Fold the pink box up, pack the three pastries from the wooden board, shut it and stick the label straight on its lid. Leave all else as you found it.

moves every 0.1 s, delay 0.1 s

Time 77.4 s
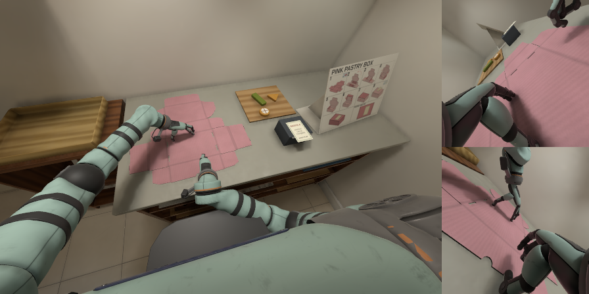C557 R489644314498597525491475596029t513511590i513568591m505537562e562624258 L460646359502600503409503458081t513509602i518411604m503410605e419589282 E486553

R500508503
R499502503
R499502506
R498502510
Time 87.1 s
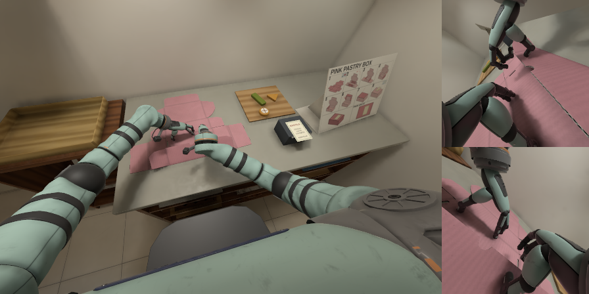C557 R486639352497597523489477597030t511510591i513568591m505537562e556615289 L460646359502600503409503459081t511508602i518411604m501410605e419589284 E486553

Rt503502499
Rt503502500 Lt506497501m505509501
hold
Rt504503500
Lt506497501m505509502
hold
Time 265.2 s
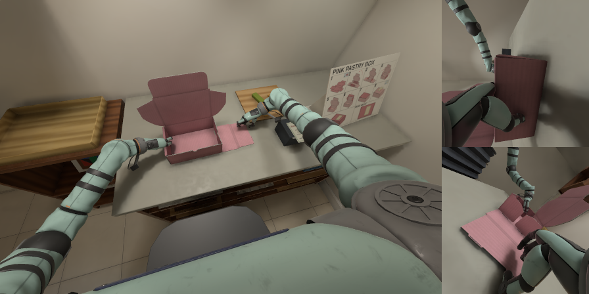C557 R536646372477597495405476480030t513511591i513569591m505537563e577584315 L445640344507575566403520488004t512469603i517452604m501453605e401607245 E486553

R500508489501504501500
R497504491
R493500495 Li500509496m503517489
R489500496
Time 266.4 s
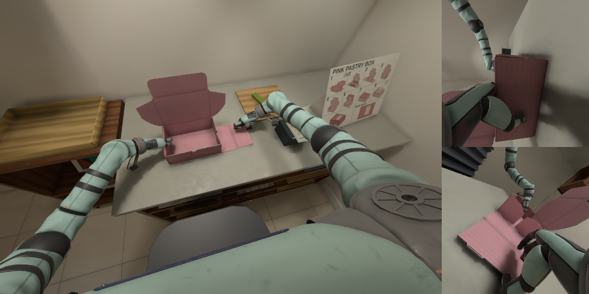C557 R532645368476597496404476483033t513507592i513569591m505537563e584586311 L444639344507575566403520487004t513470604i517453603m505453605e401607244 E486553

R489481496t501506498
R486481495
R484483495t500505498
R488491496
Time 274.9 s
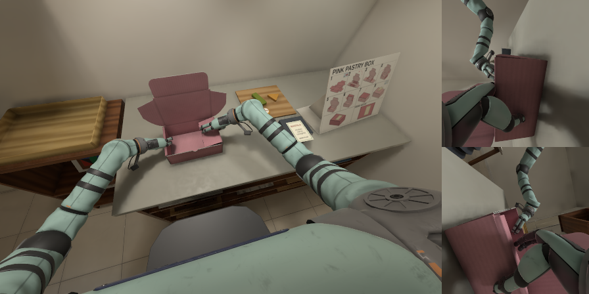C557 R495632357462586533410475463071t513498605i518581605m503581605e576606296 L445640345507575566403520487004t512469603i517452604m502453605e401607245 E486553

R500501500
hold
Ri500499501
R500499500500500499500t500502500i500497501m500497500
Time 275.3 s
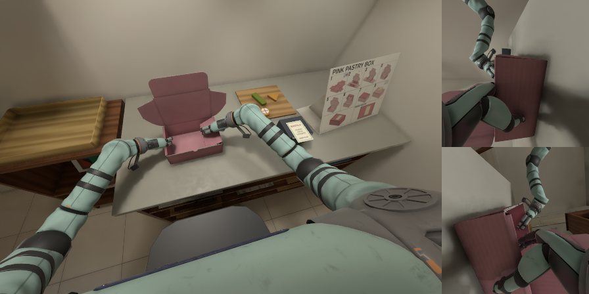C557 R496634357467585541408481465071t513498605i518581605m503581605e577607295 L445640345507575566403520487004t512469603i517452604m502453605e401607245 E486553

R500500500501500499500t500504501i500494501m500499500
R500501500502501499500t500507501i500492501m500498500
R500501500503501499500
R500501500503500500500
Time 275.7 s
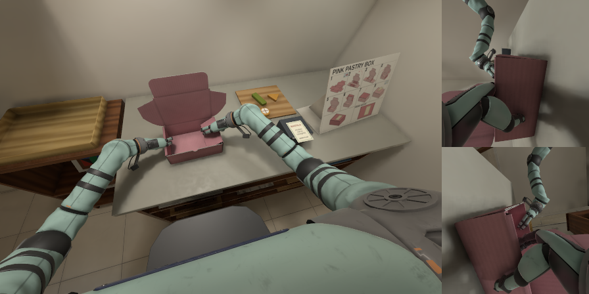C557 R496635357468585542408483465064t513501605i518577606m503579605e577607295 L445640345507575566403520487004t512469603i517452604m502453605e401607245 E486553

R500501500503500500500t500503500m500499500
R500501501503501499500
R499501501503501499500i500497500m500499500
R499501500503501499500m500499500
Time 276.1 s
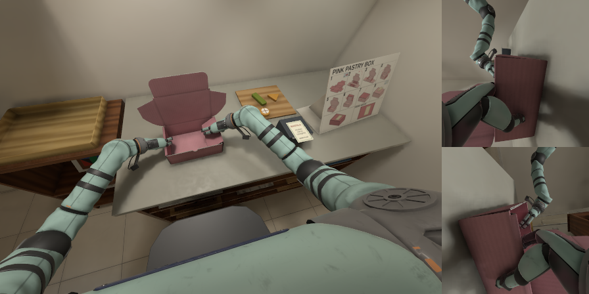C557 R496635358469583546408485465059t513505605i518575606m503578605e577608293 L445640345506575566403520487004t512469603i517452604m502453605e401607245 E486553

R500501500503500499500t500502500
R501501501503500500500t500503500i500497500m500498500
R502501501503501500500
R502501500
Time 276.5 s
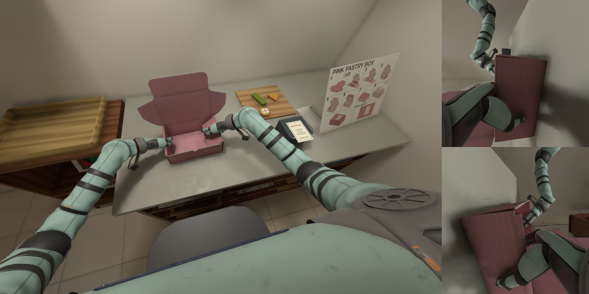C557 R496636358470581550407487465057t513506605i518574606m503577605e577609292 L445640345506575566403520487004t512469603i517452604m502453605e401607245 E486553

R502500501502501499500t500502500i499497500m500499500
R502500501503501499500t501503500i499496500m500498500
R502500500503501500500
R503500501503501500500
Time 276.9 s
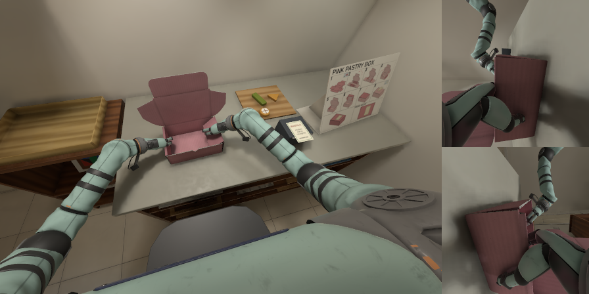C557 R497637359471580553407489466054t513508605i517573606m503575605e578609291 L445640345506575566403520487004t512469603i517452604m502453605e401607245 E486553

R503500501t500502500i500495500m500498500
R504500501502500500500
R504499501i500494500
R504499501501500500500t500502500i500493500m500498500
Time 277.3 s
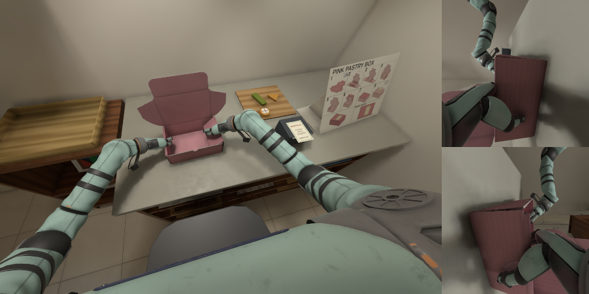C557 R498637359471578556406490466051t513510605i517574606m503573605e578610290 L445640345506575566403520487004t512469603i517452604m502453605e401607245 E486553

R505499501501500500500t500502500m500499500
R505499501501500500500t500501500
R505499501502500500500t500501499
R505499501i500492500
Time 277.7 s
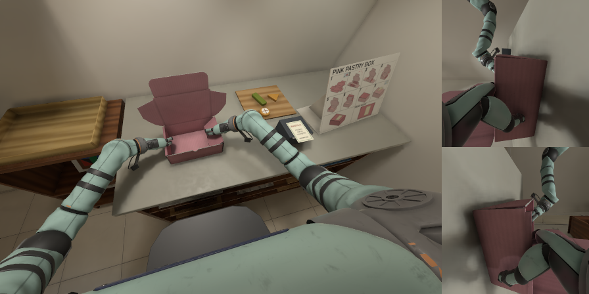C557 R499637359471577557407490466049t513511605i517575605m503572605e579610290 L445640345507575566403520487004t512469603i517452604m502453605e401607245 E486553

Rt500503499i500490499m500497499
hold
Rt500503500i500490500m500496500
Rt500504500i500490500m500496500
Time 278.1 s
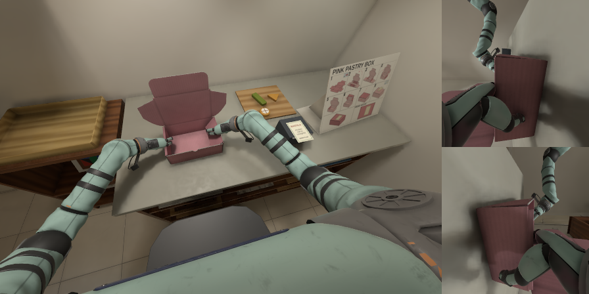C557 R500637360471576558407491466044t513514604i517571605m504569605e580610289 L445640345507575566403520487004t512469603i517452604m502453605e401607245 E486553

Rt500505499i500489499m500496500
Rt500506499i500489499m500496500
Rt500507499i500489499m500496500
Rt500507499i500489499m500496500
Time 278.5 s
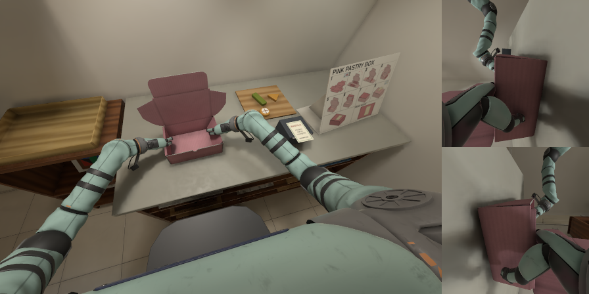C557 R500637360471576558407491466033t513519604i518565605m504565605e580610289 L445640345507575566403520487004t512469603i517452604m502452605e401607245 E486553

Rt500508498i499488498m500495499
Rt500508498i499487497m500495499
Rt500507498i499486497m500495499
Rt501507498i500486497
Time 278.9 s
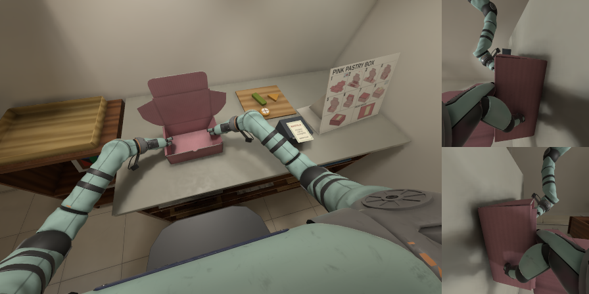C557 R500637360471576558407491466021t513527602i518561605m504559604e580610289 L445640345507575566403520487004t512468603i517452604m502452605e401607245 E486553

Rt501508498i500486497m500496500
R501502500t501510497i500485496m500496499
R501506500t501511497i499484496m500495499
R501507499t502513496i499483496m500495499
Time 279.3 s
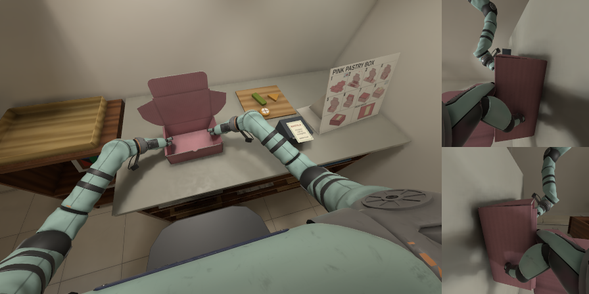C557 R500637360471576558407491466018t513528602i518560605m504557604e580610289 L445640345507575566403520487004t512468603i517452604m502452605e401607245 E486553

R501507499500500500500t502514496m500495499
R500506499t503515495i499483496m500495499
Rt505517494i499484495m500495499
R500501500t505518493i499483494m500494498
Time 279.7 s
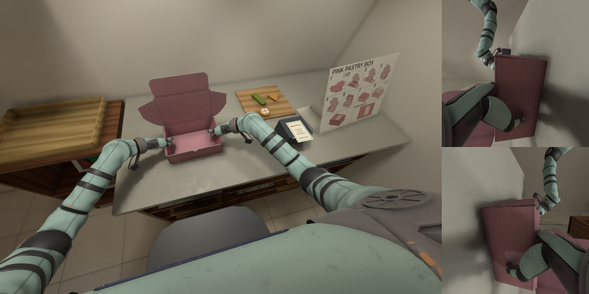C557 R500639360471576558406491466014t511529602i518555605m503554604e579611289 L445640345507575566403520487004t512468603i517452604m502452605e401607246 E486553

R500498500t506519492
R499495500
R499493499t506520492i499482494m501494498 Lt503473486i500507497m502519487
Ri499482493
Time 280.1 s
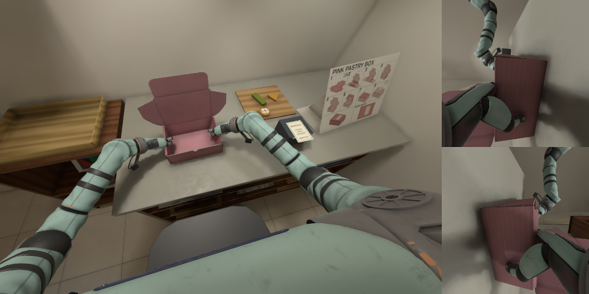C557 R500638360472576558406491466012t512530602i517555605m503554604e580610289 L445640345507575565403520487004t512469603i517452604m502452605e401607245 E486553

R500497499
Rt505521491
hold
hold
R500502499t506520491
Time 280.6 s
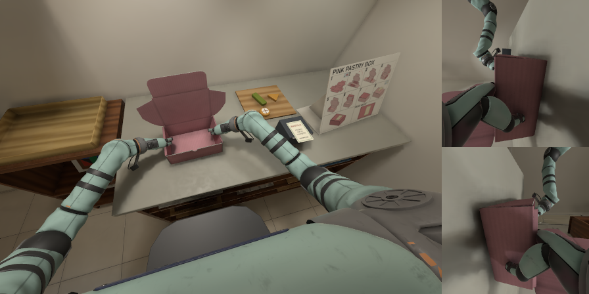C557 R500637360472576558406491466012t512530602i517554605m504554605e580610289 L445640345507575566403520487004t512468603i517452603m504453605e401607245 E486553

R500505499
R500506499
R500505499t505517493i500485494
R500502499t505515494i501486495m500495498
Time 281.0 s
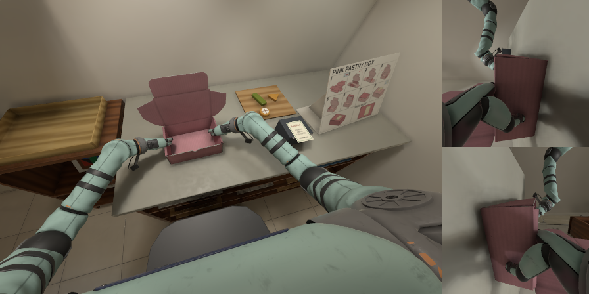C557 R500639360471576558407491466011t512530602i516554605m504553604e579610289 L445640345507575566403520487004t512469603i517452603m504453605e401607245 E486553

R500499499t506519492i501484494m500494497
R500496499t508529485i500477490m500491496
R500494499t508530484e498501499
R500494499t507529485i499476490m500490496
